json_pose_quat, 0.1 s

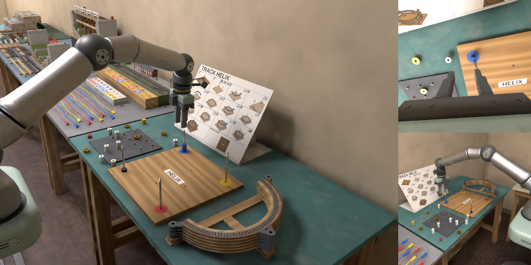R 702 125 130, -4 1 -100, -10 -99 -1, 39. Base. Camera 37 -887 691, 53 72 -45, 81 -59 3
{"arm": {"position": [0.702, 0.125, 0.130], "rotation": [0.005, -0.999, 0.051, 0.018], "gripper": 0.039}, "base": [0.000, 0.000, 0.000]}

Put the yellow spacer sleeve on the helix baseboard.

{"arm": {"position": [0.699, 0.180, 0.128], "rotation": [0.014, -0.972, 0.228, 0.052]}}
